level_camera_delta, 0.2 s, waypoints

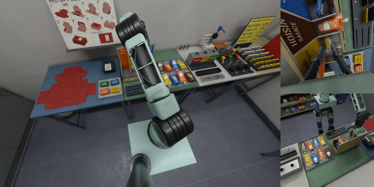R -65 582 698, -1 100 2, 21 2 -98, 30. Base. Camera 756, 0 87 50, 100 0 0

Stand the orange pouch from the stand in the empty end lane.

R500500500500500500501
